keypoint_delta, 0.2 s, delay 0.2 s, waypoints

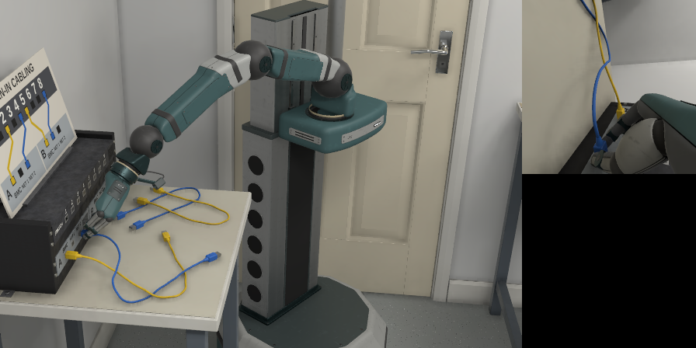R -371 890 1515, -63 77 6, -5 4 -100, 3, tips 17 35 124, 16 61 125, 7 46 63. Base. Camera 949, 1 44 90, 100 -1 0

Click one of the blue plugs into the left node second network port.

R500500500501500508500501496t501496500i500504500m500500499 B500500500
